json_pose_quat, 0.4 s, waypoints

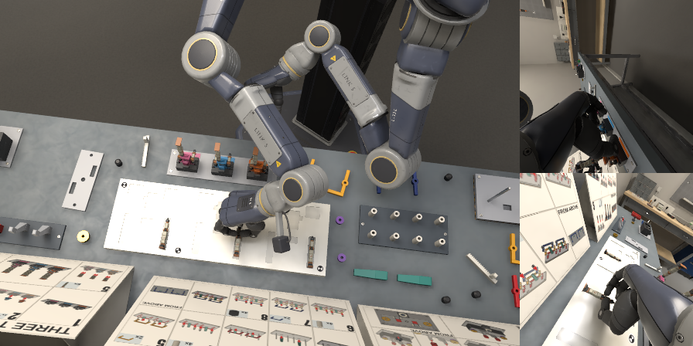R 540 121 48, 17 10 -98, 49 -87 0, 0, tips 18 35 106, 19 54 108, 6 45 62, -10 43 56, -22 42 50. L 297 -9 53, 65 32 -69, -37 93 7, 28, tips 18 -19 119, 15 -81 123, 6 -44 74, -10 -40 66, -21 -39 59. Base. Camera 705 274 1006, -30 -19 -93, -60 80 2
{"right": {"position": [0.540, 0.121, 0.048], "rotation": [0.024, -0.962, -0.255, -0.097], "gripper": 0.000, "thumb": [0.018, 0.035, 0.106], "index": [0.019, 0.054, 0.108], "middle": [0.006, 0.045, 0.062], "ring": [-0.010, 0.043, 0.056], "little": [-0.022, 0.042, 0.050]}, "left": {"position": [0.297, -0.009, 0.053], "rotation": [0.379, -0.160, 0.905, 0.108], "gripper": 0.028, "thumb": [0.018, -0.019, 0.119], "index": [0.015, -0.081, 0.123], "middle": [0.006, -0.044, 0.074], "ring": [-0.010, -0.040, 0.066], "little": [-0.021, -0.039, 0.059]}, "base": [0.000, 0.000, 0.000]}

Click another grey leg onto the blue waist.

{"right": {"gripper": 0.001, "thumb": [0.019, 0.041, 0.103], "index": [0.020, 0.049, 0.105], "middle": [0.006, 0.045, 0.063], "little": [-0.021, 0.042, 0.050]}, "left": {"gripper": 0.071, "thumb": [0.016, 0.012, 0.123], "index": [0.015, -0.106, 0.124], "ring": [-0.010, -0.040, 0.065]}}
